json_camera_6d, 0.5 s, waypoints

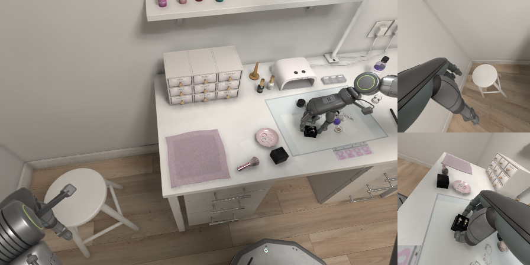R 455 -13 962, -4 71 70, -99 -12 7, 29, tips 18 23 148, 18 87 149, 7 51 88, -12 48 79, -26 46 71. L -364 207 580, 1 56 83, 81 48 -33, 83, tips 18 13 147, 18 -124 148, 7 -52 89, -12 -47 79, -25 -47 71. Camera 818, -1 -56 -83
{"right": {"position": [0.455, -0.013, 0.962], "rotation": [-0.133, 0.692, -0.709, -0.990, -0.124, 0.066], "gripper": 0.029, "thumb": [0.018, 0.023, 0.148], "index": [0.018, 0.087, 0.149], "middle": [0.007, 0.051, 0.088], "ring": [-0.012, 0.048, 0.079], "little": [-0.026, 0.046, 0.071]}, "left": {"position": [-0.364, 0.207, 0.580], "rotation": [0.589, -0.672, 0.449, 0.808, 0.485, -0.335], "gripper": 0.083, "thumb": [0.018, 0.013, 0.147], "index": [0.018, -0.124, 0.148], "middle": [0.007, -0.052, 0.089], "ring": [-0.012, -0.047, 0.079], "little": [-0.025, -0.047, 0.071]}}

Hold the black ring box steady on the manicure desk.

{"right": {"position": [0.455, -0.013, 0.962], "rotation": [-0.133, 0.692, -0.709, -0.990, -0.123, 0.066], "gripper": 0.020, "thumb": [0.018, 0.027, 0.148], "index": [0.018, 0.083, 0.149], "middle": [0.008, 0.051, 0.089], "ring": [-0.012, 0.048, 0.079], "little": [-0.025, 0.046, 0.071]}, "left": {"position": [-0.364, 0.207, 0.580], "rotation": [0.589, -0.673, 0.448, 0.808, 0.485, -0.334], "gripper": 0.083, "thumb": [0.018, 0.013, 0.147], "index": [0.018, -0.124, 0.148], "middle": [0.007, -0.052, 0.089], "ring": [-0.012, -0.048, 0.079], "little": [-0.025, -0.046, 0.071]}}
